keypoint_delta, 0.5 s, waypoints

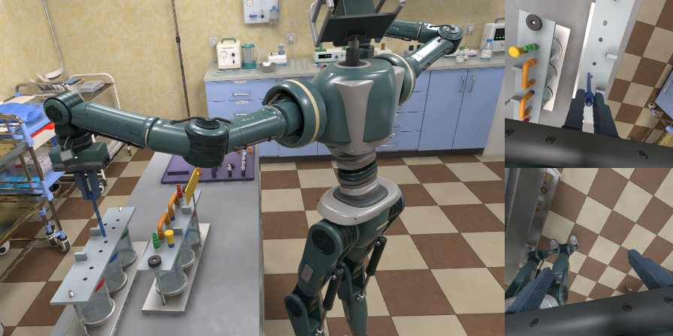R 408 392 1498, 0 100 0, 78 0 63, 110. L -398 432 741, 1 100 1, -100 1 0, 14. Base. Camera 731, -3 46 89, 100 5 0

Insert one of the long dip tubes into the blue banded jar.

R500501500 L492514481504500498496500498 B500500500
